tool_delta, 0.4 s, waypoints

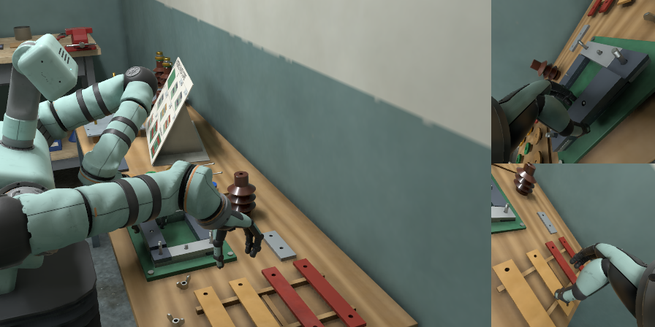R -27 543 819, 0 100 1, 80 0 60, 54, tips 12 6 105, 18 72 105, 4 72 106. L -245 648 1110, -4 99 14, -93 2 -37, 48, tips 12 -10 105, 18 -70 105, 4 -71 105. Base. Camera 1493, -1 40 92, 100 2 0

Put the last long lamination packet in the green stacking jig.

R500500500500500500501t500499500i500500500m500501500 L498499488499501496505t501503500i500498500m500499500
